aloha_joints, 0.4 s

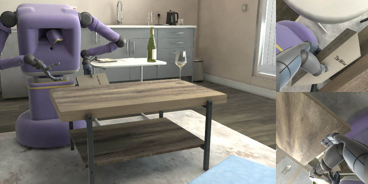R joints 22 31 -51 126 43 -47 149, 395 24 595, 16 98 8, 7 7 -100, 83, tips 17 -11 104, 26 92 107, 7 92 107. L joints 33 64 -116 140 -33 -85 -73, 205 283 503, 85 2 -53, 53 -4 85, 22, tips 17 -21 106, 26 -58 107, 7 -58 107. Torso joints 81. Camera 2320 -199 874, -90 37 -22, 38 93 0
[0.573, 1.113, -2.028, 2.446, -0.573, -1.483, -1.279, 0.26, 0.017, -0.021, 0.106, 0.026, -0.058, 0.107, 0.007, -0.058, 0.107, 0.391, 0.536, -0.890, 2.192, 0.742, -0.817, 2.600, 1.00, 0.017, -0.011, 0.104, 0.026, 0.092, 0.107, 0.007, 0.092, 0.107, 0.081]

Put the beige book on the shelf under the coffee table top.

[0.697, 1.043, -1.923, 2.395, -0.128, -1.482, -1.408, 0.08, 0.020, -0.055, 0.091, 0.026, -0.034, 0.095, 0.007, -0.044, 0.101, 0.390, 0.536, -0.890, 2.191, 0.743, -0.815, 2.599, 1.00, 0.017, -0.012, 0.104, 0.026, 0.092, 0.106, 0.007, 0.092, 0.106, 0.082]
